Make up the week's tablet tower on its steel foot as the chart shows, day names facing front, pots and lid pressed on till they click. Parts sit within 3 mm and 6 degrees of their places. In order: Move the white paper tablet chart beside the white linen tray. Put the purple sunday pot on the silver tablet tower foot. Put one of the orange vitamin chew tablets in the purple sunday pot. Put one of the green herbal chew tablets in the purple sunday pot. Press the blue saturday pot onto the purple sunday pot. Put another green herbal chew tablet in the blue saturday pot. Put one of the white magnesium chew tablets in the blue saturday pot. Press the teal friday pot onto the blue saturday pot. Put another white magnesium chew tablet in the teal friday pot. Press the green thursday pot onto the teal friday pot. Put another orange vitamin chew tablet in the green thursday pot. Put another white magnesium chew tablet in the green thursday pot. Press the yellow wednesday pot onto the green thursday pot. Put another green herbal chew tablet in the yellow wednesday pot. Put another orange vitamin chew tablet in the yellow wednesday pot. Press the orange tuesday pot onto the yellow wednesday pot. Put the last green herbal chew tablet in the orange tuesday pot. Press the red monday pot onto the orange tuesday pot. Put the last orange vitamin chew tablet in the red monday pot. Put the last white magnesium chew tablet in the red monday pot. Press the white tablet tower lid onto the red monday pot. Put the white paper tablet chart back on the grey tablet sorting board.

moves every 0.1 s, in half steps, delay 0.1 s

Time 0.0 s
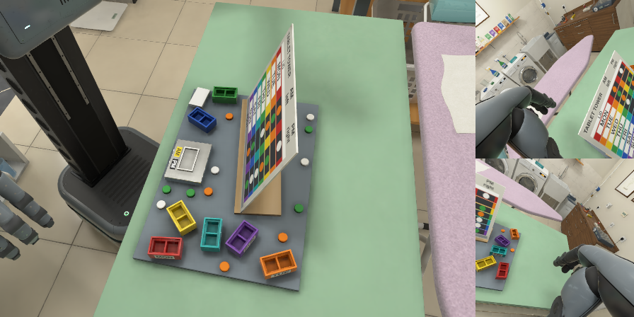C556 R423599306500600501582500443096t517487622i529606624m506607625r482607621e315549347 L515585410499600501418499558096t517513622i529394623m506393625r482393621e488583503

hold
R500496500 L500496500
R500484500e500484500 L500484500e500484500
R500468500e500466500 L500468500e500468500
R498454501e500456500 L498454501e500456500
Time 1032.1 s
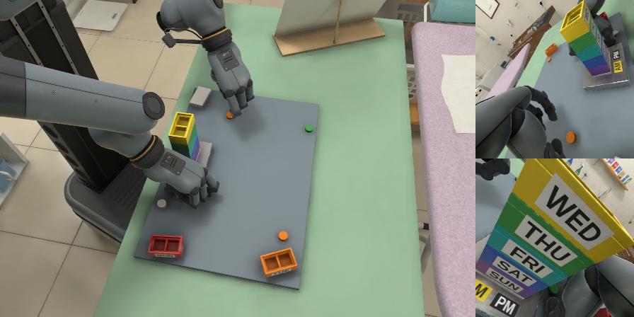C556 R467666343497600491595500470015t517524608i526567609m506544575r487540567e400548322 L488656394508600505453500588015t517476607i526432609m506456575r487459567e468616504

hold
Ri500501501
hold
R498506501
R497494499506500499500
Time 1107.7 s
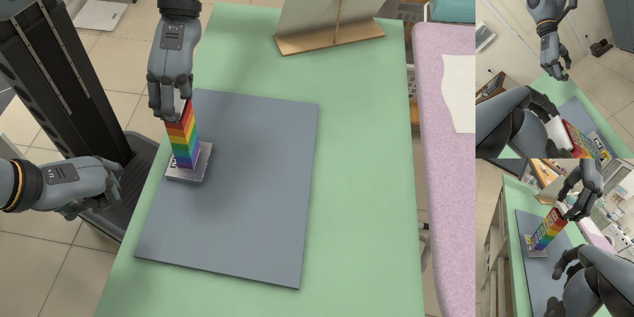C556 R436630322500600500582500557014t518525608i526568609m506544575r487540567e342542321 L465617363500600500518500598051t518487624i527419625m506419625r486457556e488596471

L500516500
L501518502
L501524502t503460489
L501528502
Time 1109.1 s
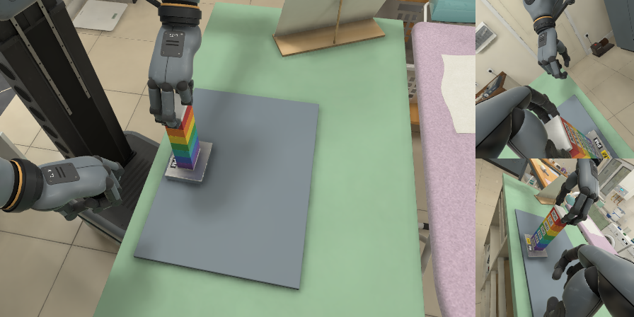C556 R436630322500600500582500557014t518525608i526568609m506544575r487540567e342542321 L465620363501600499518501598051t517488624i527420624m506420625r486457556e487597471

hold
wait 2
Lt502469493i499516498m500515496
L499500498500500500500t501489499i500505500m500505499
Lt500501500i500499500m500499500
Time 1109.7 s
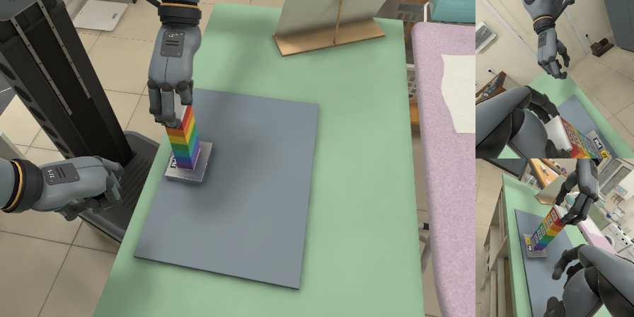C556 R437630322500600500582500557014t518525608i526568609m506544575r487540567e342542321 L465619363501600499518501598052t516488624i527420625m506420625r486457556e487597471

L500500500t500501500i500499500
Lt500501500i500498500m500498500
Lt500501500i500498500m500498500
L500494500503500501500t500505500i501495500m500495500r500501502
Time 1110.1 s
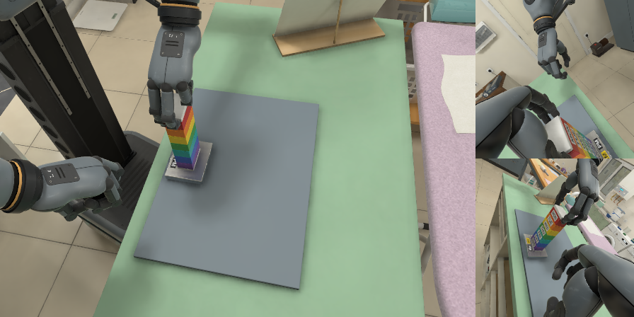C556 R436630322500600500582500557014t518525608i526568609m506544575r487540567e342542321 L465619362501600499518501598057t516491624i527418625m506417625r486457556e487597471

L501484502504500500500t501510499i501490500m500490500r500501505
L505470504506500499500t501508500r500501506
L511460510506500499500t500503500i500496500m500496500r500501505
L529448525507496500500r500501505
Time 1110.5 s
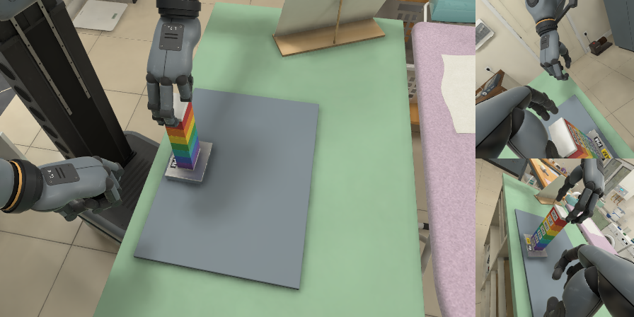C556 R436630322500600500582500557014t518525608i526568609m506544575r487540567e342542321 L465615363501600502518497598075t517500623i528408625m506408625r487458561e488595469

L546440543507494500500t500498500r500501504
L562446558506492499500r500501503
L572458567506490499500
L577470571507490500500r500500501
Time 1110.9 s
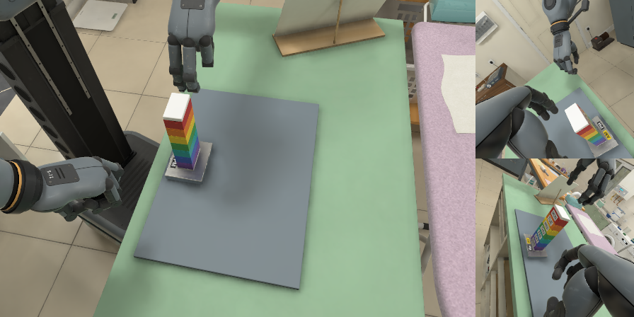C556 R436630322500600500582500557014t518525608i526568609m506544575r487540567e342542321 L476603373501600507513493599073t517498623i528408625m506408625r487460566e492589474

L578478573509490499500
L579486574509490499500
L579490574507490500500
L579494574507490500500
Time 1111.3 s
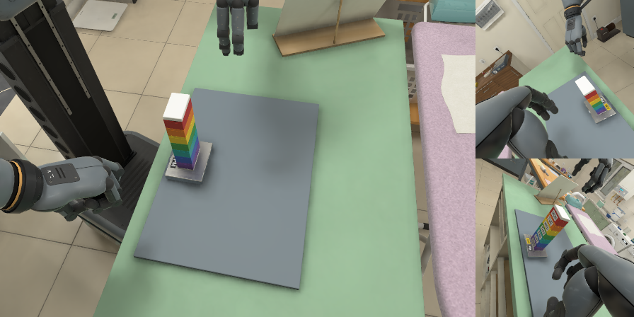C556 R436630322500600500582500557014t518525608i526568609m506544575r487540567e342542321 L494599389501599512505488599073t517498623i528408625m506408625r487460567e493585487

L580496573507490500500
L580500573507490500500
L580504573507490500500
L580504573506490499500
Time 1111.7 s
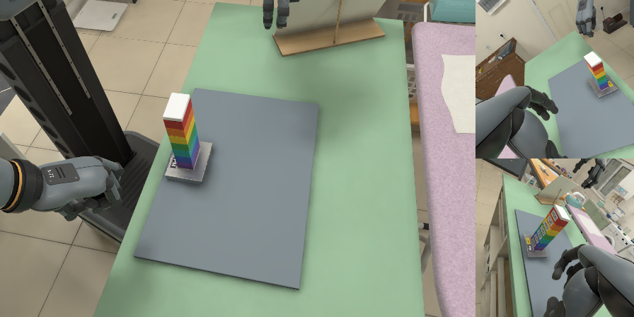C556 R436630322500600500582500557014t518525608i526568609m506544575r487540567e342542321 L511598405499599517498483599073t517498623i528408625m506408625r487460567e492582499

L579506574504490500500
L579506574503488501500
L579508574502488499500
L580510573502490499500
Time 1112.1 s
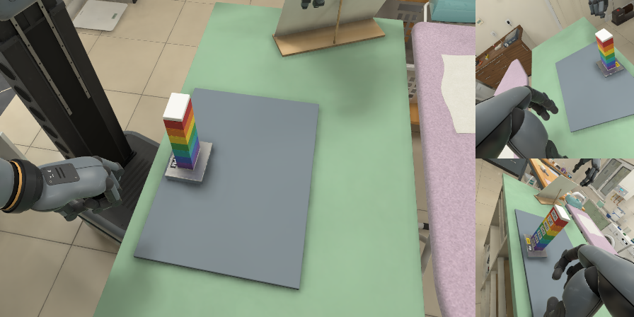C556 R436630322500600500582500557014t518525608i526568609m506544575r487540567e342542321 L528600422497598519489481598073t517498623i528408625m506408625r487460567e489579508

L579512574500490500500
L579512574500490500500
L579514574502490499500
L578514573502490499500
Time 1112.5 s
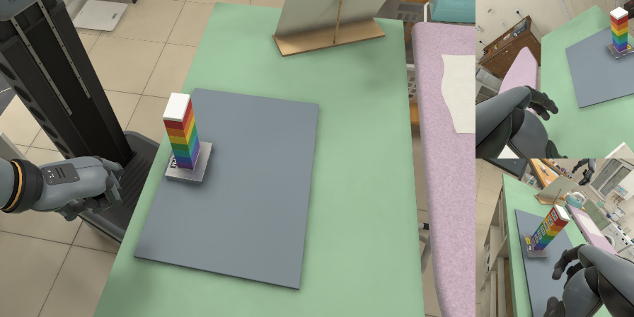C556 R436630322500600500582500557014t518525608i526568609m506544575r487540567e342542321 L546602438496598518482481597073t517498623i528408625m506408625r487460567e487578513

L573514569502492499500
L556510553
L537508536501498497500
L519506517
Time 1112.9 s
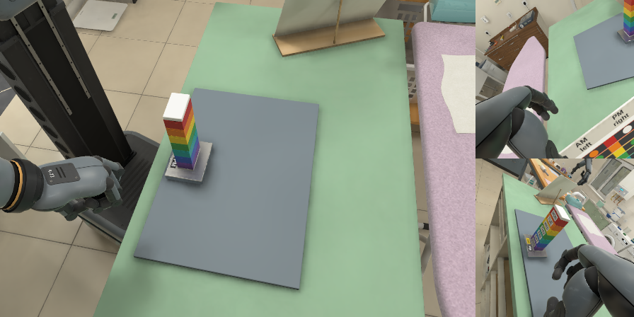C556 R437630322500600500582500557014t518525608i526568609m506544575r487540567e342542321 L560605451495598519478481596073t517498623i528408625m506408625r487460567e488576513

hold
L499498498500500500500
hold
L498500501t500496500i500502500m500503500
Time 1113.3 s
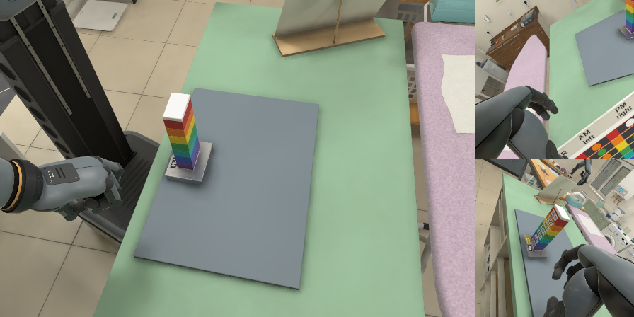C556 R436630322500600500582500557014t518525608i526568609m506544575r487540567e342542321 L561605452496598519477481595073t517498623i528408625m506408625r487460567e488576512

L490502506500504500500t500491500i499508500m500508500
L483500507500506500500t500487500i499511500m500512500
L487500505t500488500i499511500m500512500
Lt500489500i499511500m500512500
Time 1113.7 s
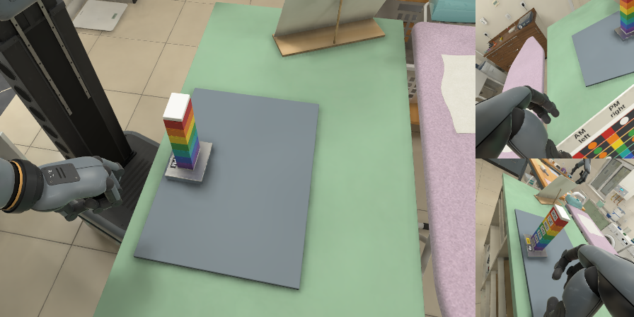C556 R437630322500600500582500557014t518525608i526568609m506544575r487540567e342542321 L559606453496598519480481596053t517488623i527418625m506418625r487460567e487576514

Lt500491500i499512500m500511500
L500500500t500493500i499506500m500506500
Lt500498500i500504500m500504500
Lt500498500i500502500
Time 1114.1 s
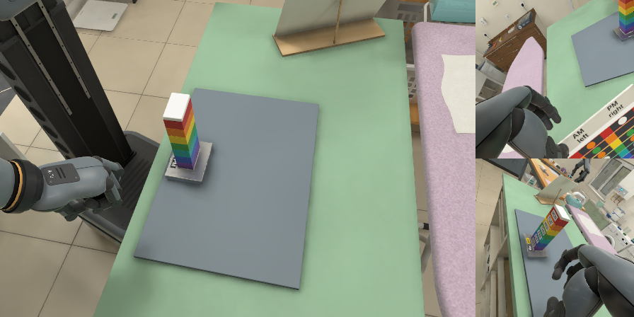C556 R437630322500600500582500557014t518525608i526568609m506544575r487540567e342542321 L559606453496598519480481596031t517477624i526429625m506430625r487460567e487576514

L498500501500502500500t500495499i500505499m500504499r500500499
L498502501t500499500i500501500m500500499r500500501
L500502500m500499500r500500501
Lt500501500r500500501
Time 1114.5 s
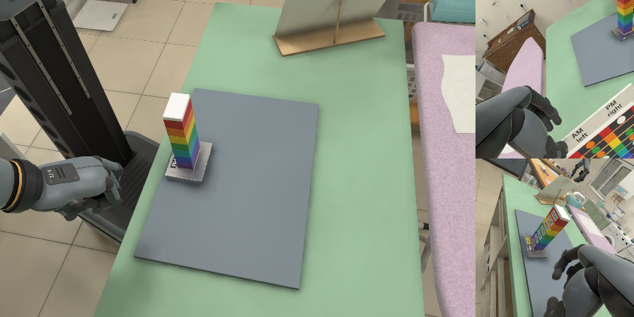C556 R436630322500600500582500557014t518525608i526568609m506544575r487540567e342542321 L559606453496598519481481596026t517475623i525432625m506432624r487460567e487577515

hold
Lr500500499
Li500502500m500501500
L499506503503500501500t500496501i499506500m500505500
L499516505508500502500
L497534511513500502500t500496500i499506500m500505500
L496550516515500503500t500494500i499506500m500505500
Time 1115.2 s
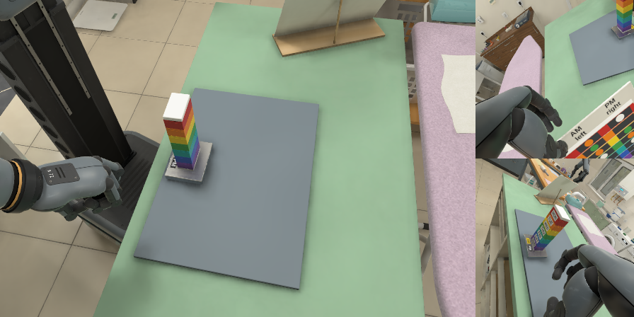C556 R436630322500600500582500557014t518525608i526568609m506544575r487540567e342542321 L559607454495598521481478596021t517473624i525436625m506435625r487460566e487577514

L495552519514500504500t500494500i499506500m500505500
L496544516t500495500i499507500m500505500
L497530511t500495500m500505500
L497516506t500494500i500501499m500505500
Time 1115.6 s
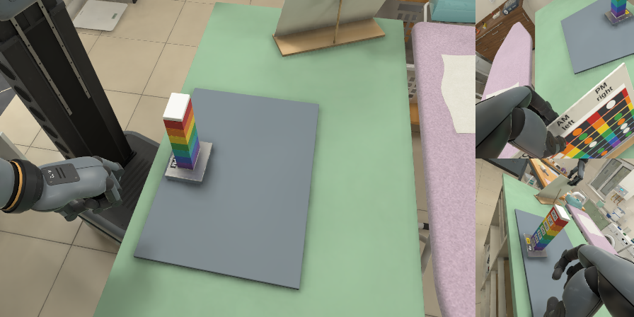C556 R437630322500600500582500557014t518525608i526568609m506544575r487540567e342542321 L558618458494595530481469593008t517467624i524443626m506441625r487460566e486579515

L499506503502500499500t500494500m500506500
L499504503t500494500m500505500r500500501
Lt501491497i499506499m500503498
Lt503478490i499514496m500510494r500500498
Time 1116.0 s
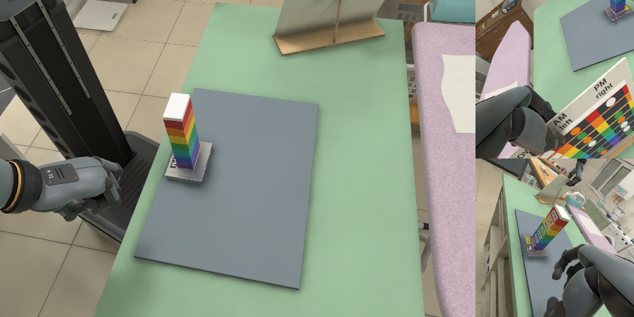C556 R436630322500600500582500557014t518525608i526568609m506544575r487540567e342542321 L558619458494595530481469593001t517462625i524444625m506446626r487460566e486580515

L499504505498500501500t505466481i498520492m500516489r500500497
L500502507t505465479i498519490m500517489r500500497
L497496515491498501500t506464480i498520490m500517490r500500497
L493492527483498498500r500500497
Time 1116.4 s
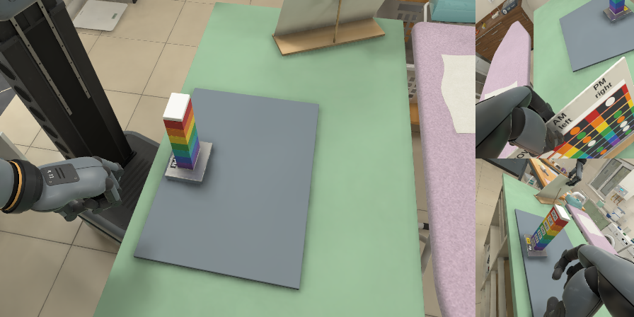C556 R436630322500600500582500557014t518525608i526568609m506544575r487540567e342542321 L558619459494595530482470593000t517460623i524446625m506447624r487459563e486580516

L492488537478500494500r500500497
L492488537478500494500r500500497e467494547
L493482527484500496500e478488534
L495472508r500499498
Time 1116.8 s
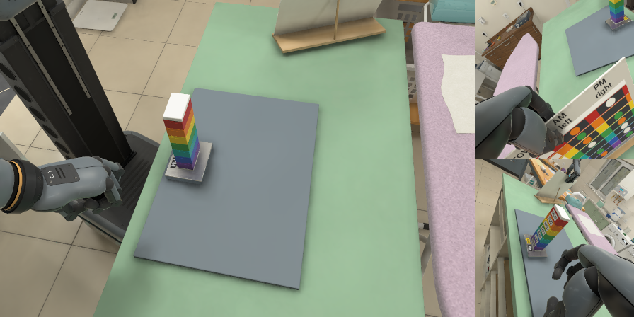C556 R436630322500600500582500557014t518525608i526568609m506544575r487540567e342542321 L556617465497599516480484597000t517460623i524446625m506447624r487459559e480579525

L489458481497498499500
L480442454498494501500
R497500499 L468442433500484500500r500499499
L459452422500472500500
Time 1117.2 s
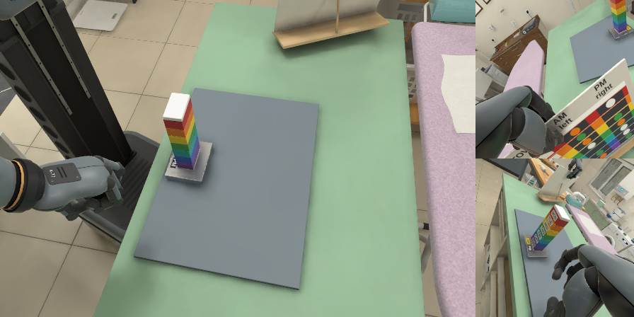C556 R437630323500600500582500557014t518525608i526568609m506544575r487540567e343542321 L554609462497599512478488597000t517460623i524446625m506447624r487458557e479576527

L455466415500466500500
L455474412500462500500
L455480408498462501500
L454484406498462501500
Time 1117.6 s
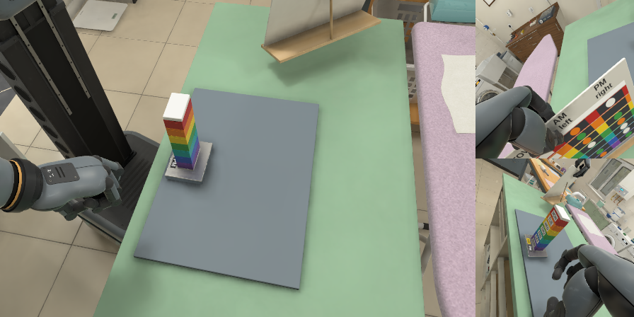C556 R436630323500600500582500557014t518525608i526568609m506544575r487540567e342542321 L544601444494599512456487589000t517460623i524446625m506447624r486458557e481575524

L452488407500462500500
L452490407499462498500
L453494409497462499500
L453498409498462501500
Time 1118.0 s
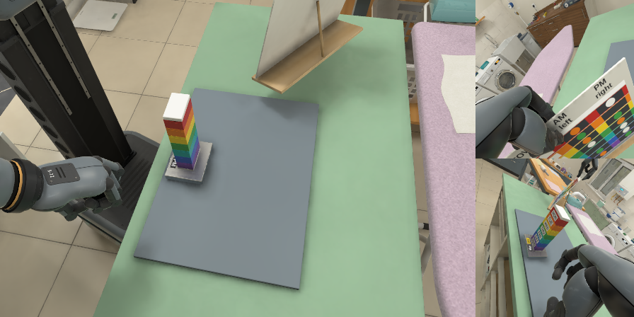C556 R436630322500600500582500557014t518525608i526568609m506544575r487540567e342542321 L534599424492599510433487573000t517460623i524446625m506447624r486458557e487577515

L454502406498462501500
L454504406500462500500
L452508407500462500500
L452510407500462500500
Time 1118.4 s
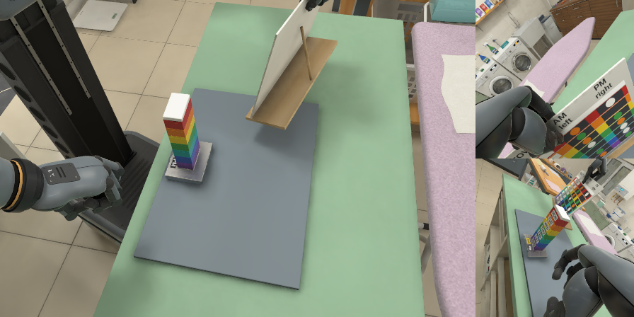C556 R437630323500600500582500557014t518525608i526568609m506544575r487540567e342542321 L524599403489599507415487551000t517460623i524446625m506447624r486458557e493580497

L453516409500462500500t506465481i498521490
L454520411499462498500
L455526415499468498500
L458534420498476501500e485506416
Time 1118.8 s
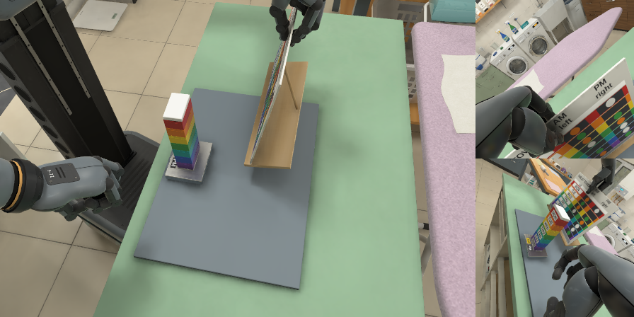C556 R436630322500600500582500557014t518525608i526568609m506544575r487540567e342542321 L514603383488599504404487524000t517460623i524447625m506447624r486458557e494583474

L467536436498484501500e485504435
L478534459
L488528479
L495524491
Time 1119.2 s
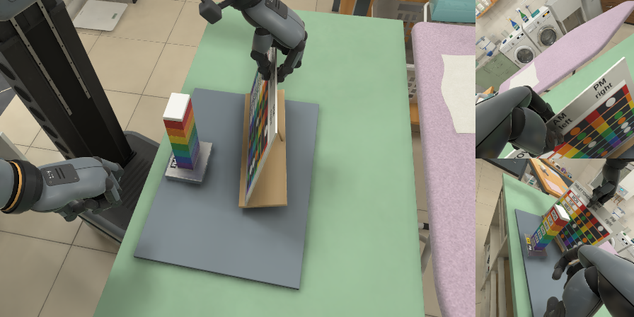C556 R436630322500600500582500557014t518525608i526568609m506544575r487540567e342542321 L507611369487599502401487511000t517460623i524447625m506447624r486458557e491584460

L508516498500500504500
L522512498501500513500
L533510497502500520500
L537514497502502522500
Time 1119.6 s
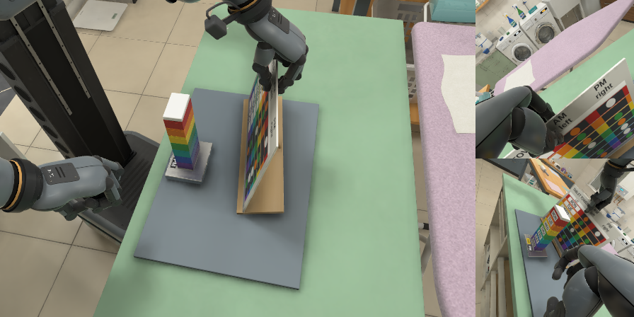C556 R436630323500600500582500557014t518525608i526568609m506544575r487540567e342542321 L508615368483599502402483511000t516460623i524447625m506447624r486458557e490585459

L531512498501502518500
L521508499501500513500
L510502501
hold
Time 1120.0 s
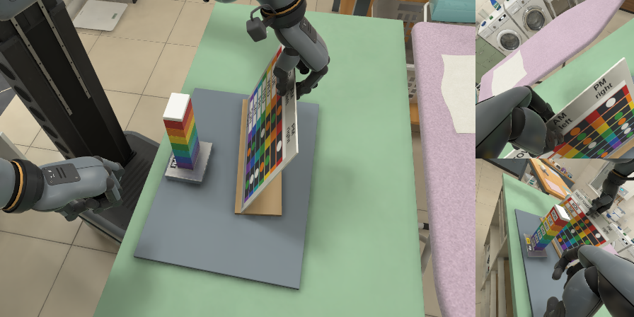C556 R437630322500600500582500557014t518525608i526568609m506544575r487540567e342542321 L515617367470595504405469511000t516460623i524447625m506447624r486458557e490584457

hold
hold
hold
Lt507467483m500515492
Lt503483493i499510496m500508496
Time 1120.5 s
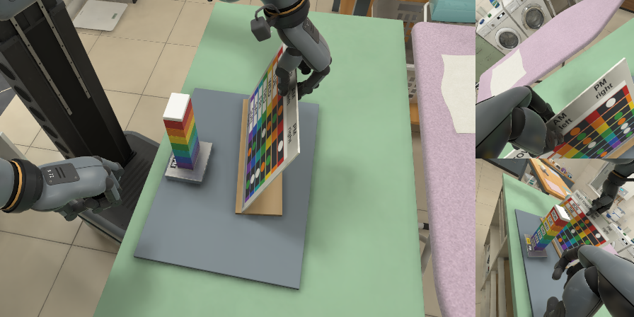C556 R436630322500600500582500557014t518525608i526568609m506544575r487540567e342542321 L515617367469595503406469511000t517460623i524447625m506447624r486458557e490584457

L500498500t499500500i500499500m500501500
Lt500501500m500499500
Lt500501500i500498500m500498500
L498498501t500501499i500498499m500498499
Lt500502499i500497499m500497499
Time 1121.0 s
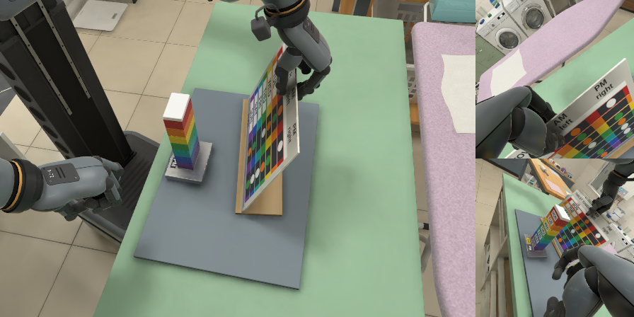C556 R436630322500600500582500557014t518525608i526568609m506544575r487540567e342542321 L515617367469595503406469511002t517463624i524444625m506445625r486458557e490584457

L503492501499500498500t500508500i501491500m500491500r500501504
L504484500500500496500t500513500i501486500m500486500r500501505
L509464499499500487500t500517501i502484501m500483501r500501505
L513448499498500480500t500518500i502483500m500483500r500501505
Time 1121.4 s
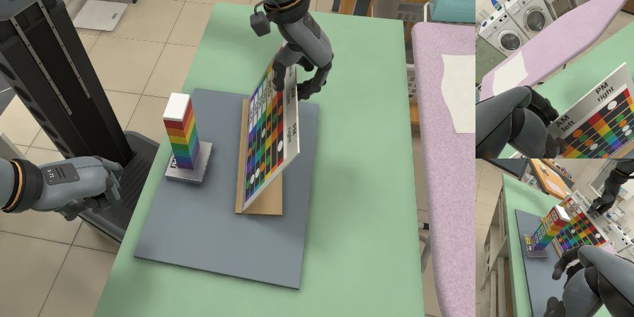C556 R436630322500600500582500557014t518525608i526568609m506544575r487540567e342542321 L516614367472596503405472511023t517473623i525433624m506433624r487459561e490583457

L513440499497500476500t500518500i502483500m500483500r500501505
L513442502497500476500t500518500i502483500m500483500e510472506
L510454513498500480500t500518500i502483500m500483500e512478516
L509466527499504487500t500514500i501487500m500486500r500500501
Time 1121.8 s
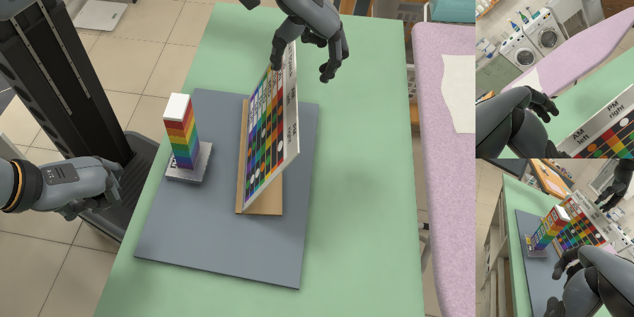C556 R436630322500600500582500557014t518525608i526568609m506544575r487540567e342542321 L519602367489599501401489512068t517495624i527411625m506411625r487460566e492578457

L513476553499518491500
L518482578498532492500
L520490593498540492500
L521494599498542492500
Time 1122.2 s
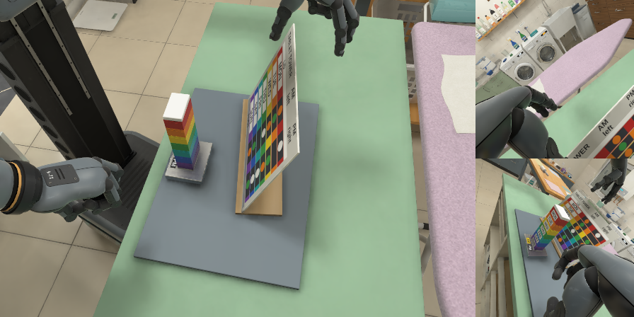C556 R436630322500600500582500557014t518525608i526568609m506544575r487540567e342542321 L523597380497600501404497528090t516506624i528400625m506400625r487460567e495578470

L521498595499540494500e491498623
L519500584499536498500
L515502561501526502500
L510502541501516502500
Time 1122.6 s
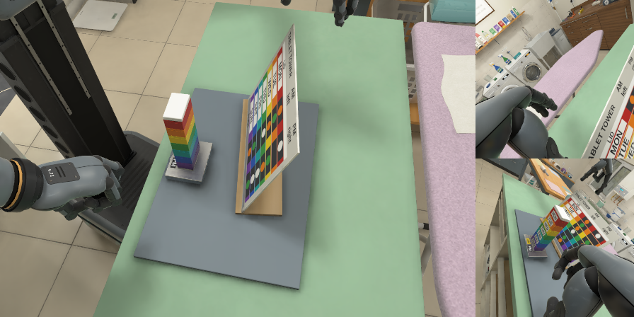C556 R436630323500600500582500557014t518525608i526568609m506544575r487540567e342542321 L527597400500600500416501554090t516506624i528400625m506400625r487460567e493579497

L505502520
hold
hold
hold
